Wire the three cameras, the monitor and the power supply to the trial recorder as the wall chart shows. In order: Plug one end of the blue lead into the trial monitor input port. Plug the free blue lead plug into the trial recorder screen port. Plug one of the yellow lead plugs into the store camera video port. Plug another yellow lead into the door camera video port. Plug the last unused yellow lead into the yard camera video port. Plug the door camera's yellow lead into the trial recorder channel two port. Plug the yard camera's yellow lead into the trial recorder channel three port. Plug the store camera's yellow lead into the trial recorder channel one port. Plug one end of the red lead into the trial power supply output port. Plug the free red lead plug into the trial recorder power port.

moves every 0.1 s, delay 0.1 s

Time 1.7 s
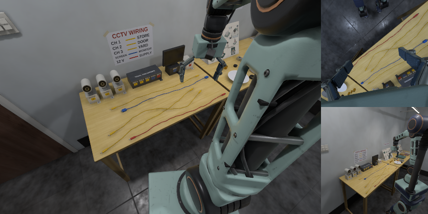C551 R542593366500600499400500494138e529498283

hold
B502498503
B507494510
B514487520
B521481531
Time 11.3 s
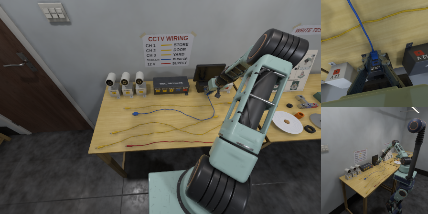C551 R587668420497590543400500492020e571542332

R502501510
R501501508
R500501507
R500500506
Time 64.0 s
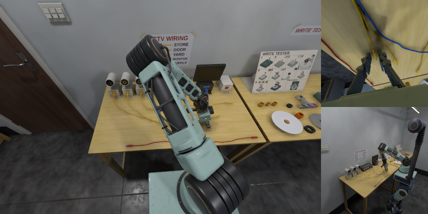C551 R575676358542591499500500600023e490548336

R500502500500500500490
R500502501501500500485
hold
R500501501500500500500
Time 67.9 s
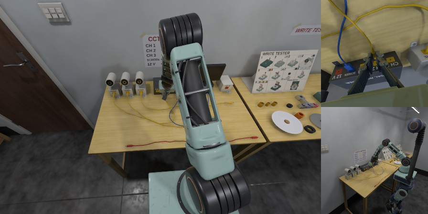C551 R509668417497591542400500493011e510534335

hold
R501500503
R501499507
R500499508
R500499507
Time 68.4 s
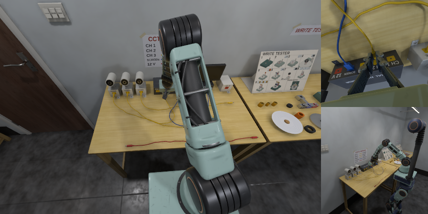C551 R509668418497591542400500493011e510535335

R500500506
R500500507
R499500506
R499500505
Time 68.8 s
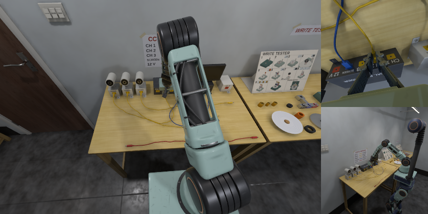C551 R509668421497591542400500493011e509536336

R500500503501500500500
R500499502
hold
hold
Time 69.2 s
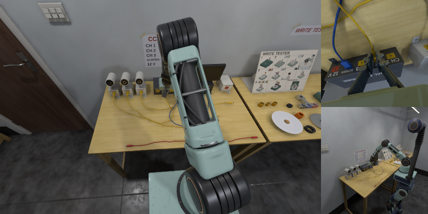C551 R509668422497591542400500493011e509537337

R500499504
R500499506
R499500507
R499500508
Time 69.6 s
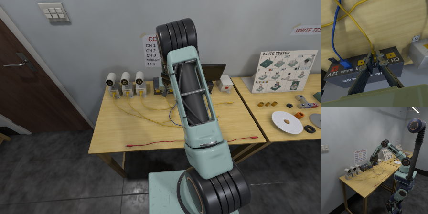C551 R509668423497591541400500493011e509538337

R499500509
R499500510
R500500508
R499500508
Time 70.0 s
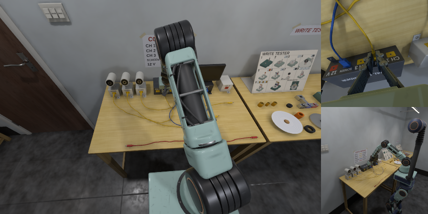C551 R509668425497591541400500493011e508539338

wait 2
R500500504
R500500501
R500500499
R500500498
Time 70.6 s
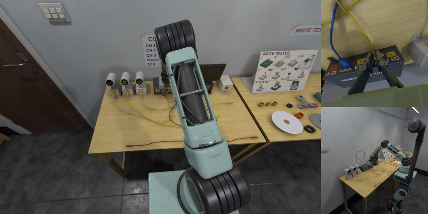C551 R509668424497591542400500493011e508538337

hold
hold
R500500498500500500513
hold
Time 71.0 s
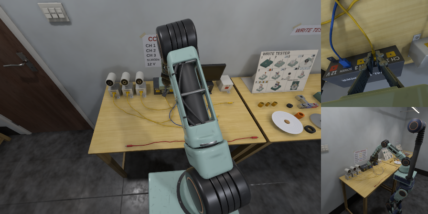C551 R509668424497590542400500493011e509538337

hold
hold
hold
hold
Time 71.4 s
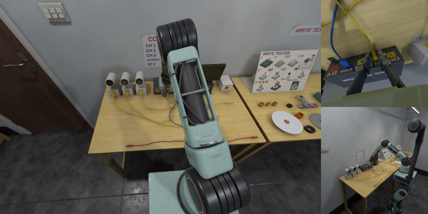C551 R509668423497590542400500493024e509538337

hold
hold
R499500500
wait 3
R501494497
R502487493500501500500
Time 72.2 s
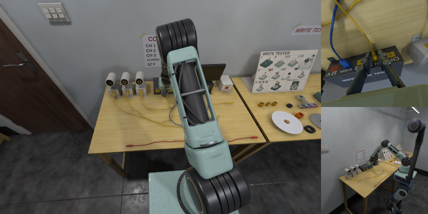C551 R509668423497591542400500493024e509538337

R509476485500505500500
R518470477499511500500
R531471471499517500500
R541477468500521500500
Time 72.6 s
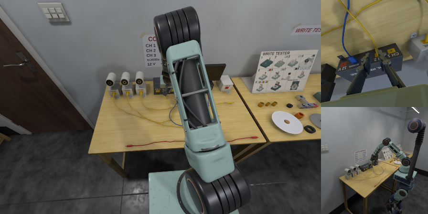C551 R513659417500591542400500501024e507529330

R549485469500523500500
R554491469499525500500
R555496470499525500500
R556499470499525499500
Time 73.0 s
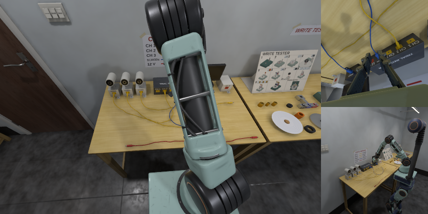C551 R532651403514591540406499534024e505521321

R557502471499524499500
R556504472500523500500
R558507472500524500500
R556510473499524499500e498515516
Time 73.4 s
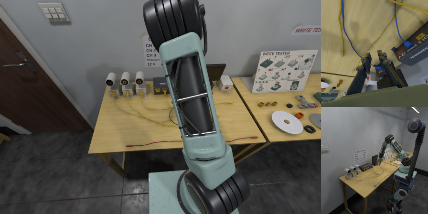C551 R557652390527591532424499565024e506521321

R553515475499524499500e499520521
R551518476500523499500e506522523
R543522480500520500500e508524524
R533523485500517500500e507525523
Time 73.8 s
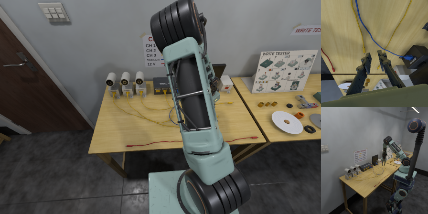C551 R580658379537591521452500588024e509528329

R519519492500512499500e504520517
R509512496500507499500e501513509
R503506498e499507504
hold
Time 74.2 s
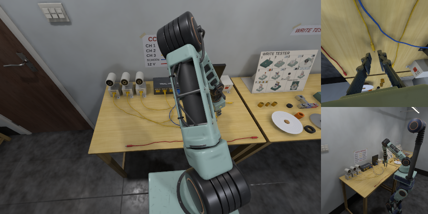C551 R590666374540591513470500595024e511536337

hold
R500506501
R501513502
R502518501500501500500
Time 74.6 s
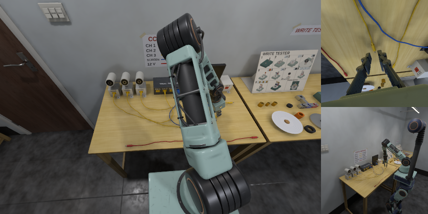C551 R590668374541590513470500595024e512538338

R501518501
R501514501
R500511500
R500508500
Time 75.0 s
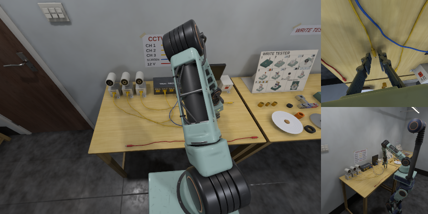C551 R591674375541590512471500596024e515541341

R500504500
R500502500
hold
hold
R500502500500500500476
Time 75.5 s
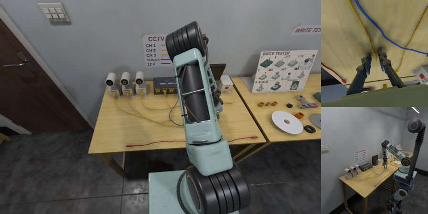C551 R591676375541590513471500596024e517542342

hold
hold
R499501502500500501500
hold
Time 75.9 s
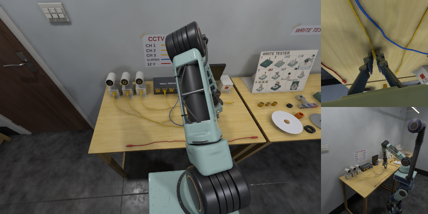C551 R591676374541590512471500596011e516542342

hold
R500501500
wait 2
R500493500500498500500
R498484500500495500500
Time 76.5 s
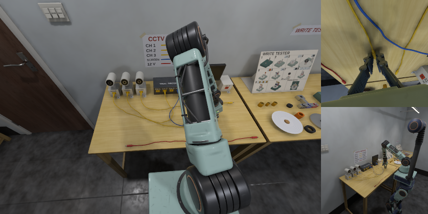C551 R591677375540591512471500596010e517542342

R496469501500491500500
R491457503500486500500
R482453506499482500500
R473456509499480500500
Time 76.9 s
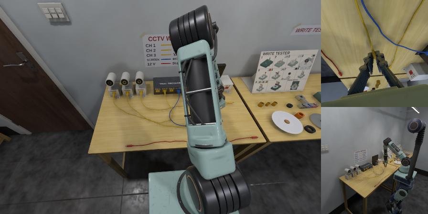C551 R589664375538591518458499591010e518530333

R463463514500480500500
R456472518500479500500
R451483521500479499500
R448492523500479500500
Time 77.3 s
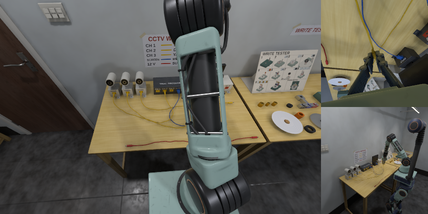C551 R573647381531591529432500573010e513517319

R448501524500479500500
R449507526500478500500
R450513527500478501500
R452516528500479501500
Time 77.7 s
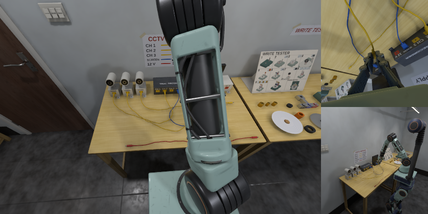C551 R551647392521591537412501548010e510516317

R455521529501479501500
R459525530501479501500
R465527530501480501500
R472528529500482501500
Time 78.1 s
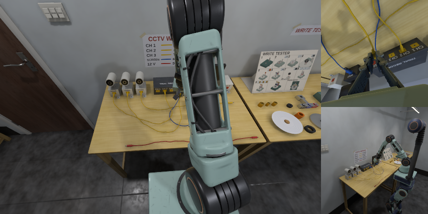C551 R531656405508591541402501517010e515522325

R481525525500486501500
R489520519501491501500
R495512512501496501500
R499506506
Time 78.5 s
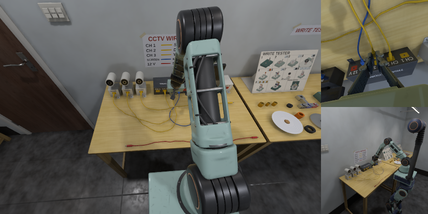C551 R522667415499591542400500496010e521531335

R500503502
hold
hold
hold
R502499504500499500500
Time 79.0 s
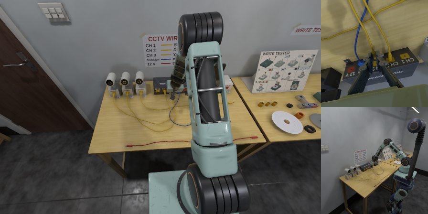C551 R521669417498591542400500495010e522533337

R503498508500498500500
R502499508
R501500507
R500500507
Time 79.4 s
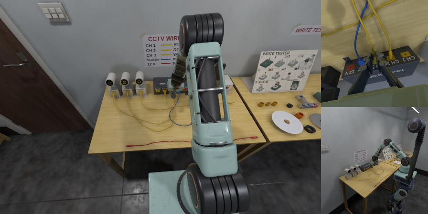C551 R522668420497591542400500493010e523534337

R499500506
R499500506
R500500506
hold
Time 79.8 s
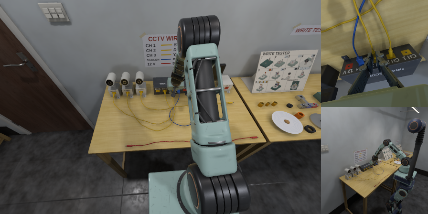C551 R522668422497591542400500493010e522536338

R500499503
hold
hold
R500499504
R500499507e494503501
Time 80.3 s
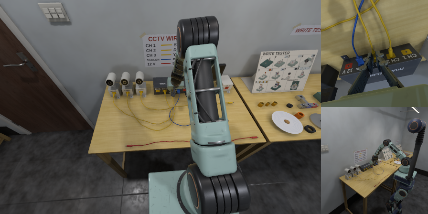C551 R522668423497591542400500493010e521536339

R499499508e493504502
R499500509e497504502
R499500511
R499499511
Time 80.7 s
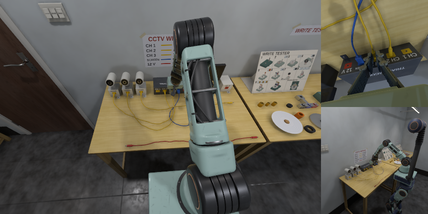C551 R522668424497591541400500493010e519537340

R499499510
R500499509
hold
hold
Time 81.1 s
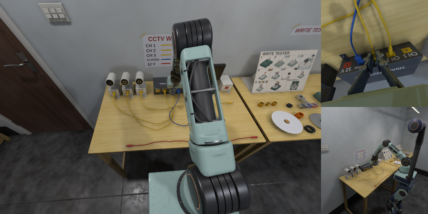C551 R522668425497591540400500493010e518538340

R500500505
R500500502
R500500500
R500500499
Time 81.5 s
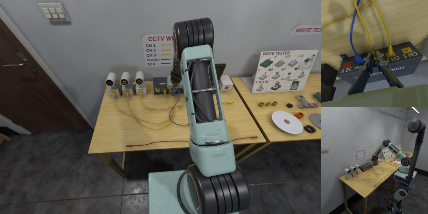C551 R522668425497591542400500493010e519537339

hold
hold
R500500499500500500513
hold
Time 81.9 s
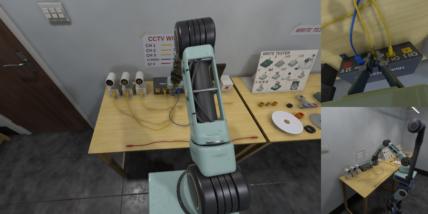C551 R522668424497591542400500493011e520537339

hold
hold
hold
hold
R501494497
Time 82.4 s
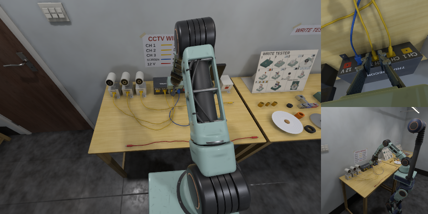C551 R522668424497591542400500493024e520537339

R503487494500501500500
R511477488500506500500
R520470484500511500500
R534472483500517500500
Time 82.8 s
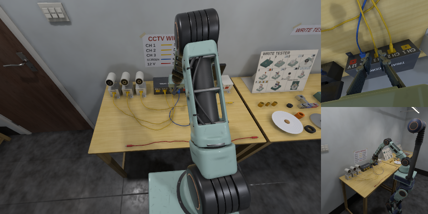C551 R525661420500591543400500500024e519532335

R547478485499522500500
R556485487499524500500
R559490490500525500500
R561495491500526499500
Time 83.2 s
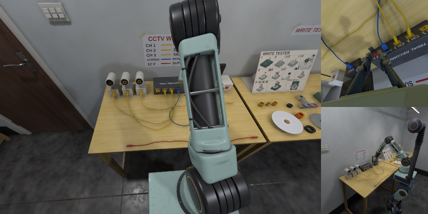C551 R546652414513591540405499532024e516525329

R559498492499525499500
R560500493499524499500
R561502493500524500500
R560504494500525500500e500525520
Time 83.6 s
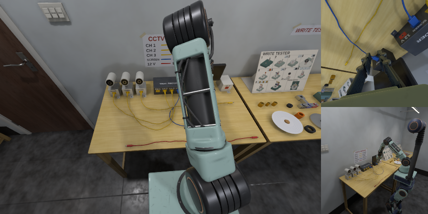C551 R573651410527591532424500565024e514529332

R559506495500525499500e502530522
R558508496500524499500e508534523
R561510495500524499500e514537523
R558514496500524500500e520540522
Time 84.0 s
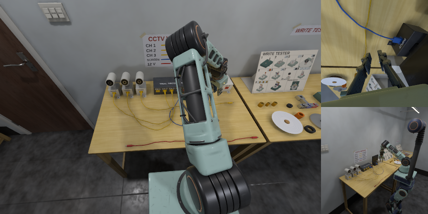C551 R599654408537591519453500588024e517542342

R555518496501523500500e525543521
R546521497501520499500e525542517
R534522498500517499500
R520517499500512500500
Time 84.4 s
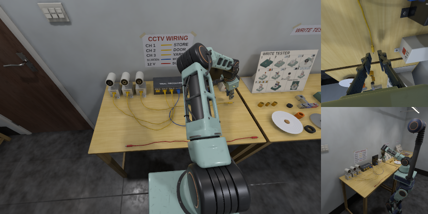C551 R621662406541591506484500599024e527560351

R510512499501506500500
R503505500501502499500
hold
hold
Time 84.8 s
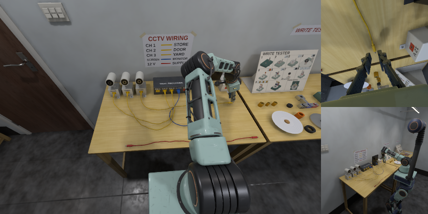C551 R625666406542591503493500600024e532568353

hold
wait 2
R502507501
R504513501500501500500
R505517500
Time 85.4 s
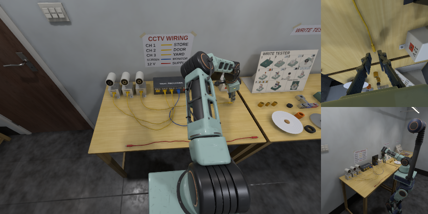C551 R625667406542591503493500600024e532569353

R503518500
R502515500
R500512500
R500507500
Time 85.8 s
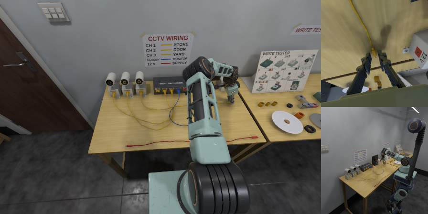C551 R627674406542591502494500600024e535574354

R500505500
hold
hold
R500503500500501500476
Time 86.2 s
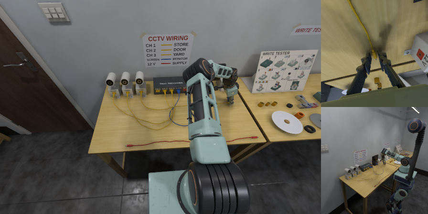C551 R627676406543590502494500600024e535575354

hold
hold
hold
hold
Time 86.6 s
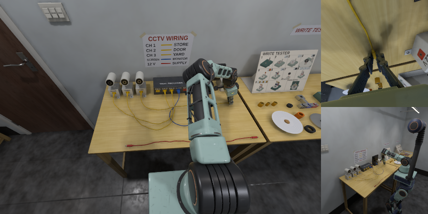C551 R627676406543590502495500600011e535576354

hold
hold
hold
R499494501500498501500
R497484500500496501500
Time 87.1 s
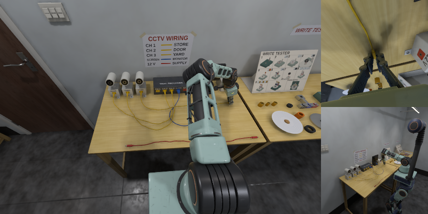C551 R627676406542591502495500600010e535576354

R494467499500492500500
R488455499500488500500
R479449498500486500500e479451486
R470450497499484500500
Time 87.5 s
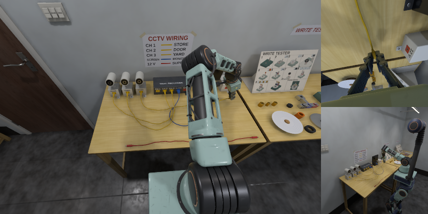C551 R623661405541591509480499598010e532562351

R461456497499484499500
R455463497499484500500
R449472498499483500500
R446478498499483500500
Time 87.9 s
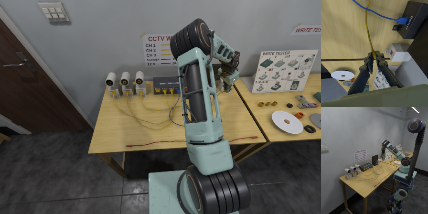C551 R605643404538590519456500590010e520541342

R443484498499484500500
R442489498499484500500
R441494499500483500500e479479475
R441498499500484501500
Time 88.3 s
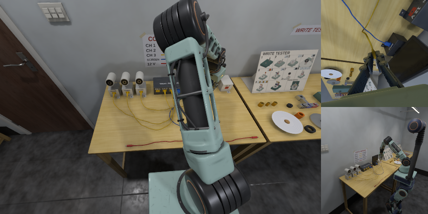C551 R579636404533590528435500576010e510527329

R440502500499483501500
R440504501500483500500
R440508501500483500500
R441510501500483501500
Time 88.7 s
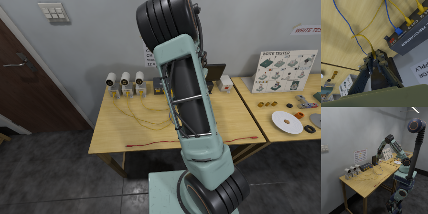C551 R553638404525590535418500557010e503521320

R441513503500483501500
R442516504500483501500
R442520505500483500500
R446521506500483500500
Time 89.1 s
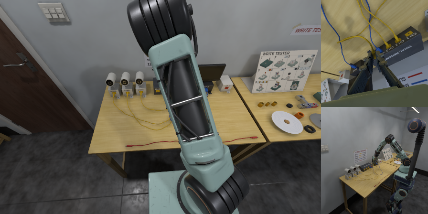C551 R528644406515590540406500534010e499520317

R447525508500483501500
R449529510500483501500
R457532513500484501500
R465533514500486501500
